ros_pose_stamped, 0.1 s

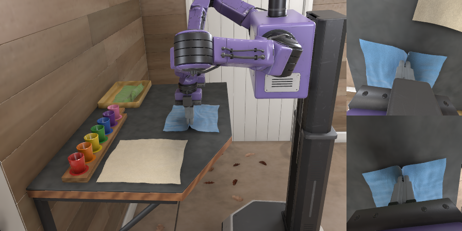R 361 -67 35, 0 0 -100, -100 0 0, 2. L 361 111 32, 0 0 -100, 100 0 0, 2. Base. Camera 214 1135 540, 18 -89 -42, -98 -16 -8
right_pose: {position: {x: 0.3605, y: -0.0669, z: 0.0348}, orientation: {x: 0.708, y: -0.706, z: 0.001, w: 0.001}}
right_gripper: {position: 0.0020}
left_pose: {position: {x: 0.3607, y: 0.1113, z: 0.0324}, orientation: {x: -0.706, y: -0.708, z: 0.001, w: 0.000}}
left_gripper: {position: 0.0020}
base: {forward: 0.0000, left: 0.0000, turn_left: 0.000}

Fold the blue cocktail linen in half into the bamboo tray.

right_pose: {position: {x: 0.3596, y: -0.0669, z: 0.0687}, orientation: {x: 0.709, y: -0.706, z: 0.001, w: 0.002}}
right_gripper: {position: 0.0030}
left_pose: {position: {x: 0.3598, y: 0.1112, z: 0.0623}, orientation: {x: -0.706, y: -0.708, z: 0.001, w: 0.001}}
left_gripper: {position: 0.0030}
base: {forward: 0.0001, left: 0.0000, turn_left: 0.000}
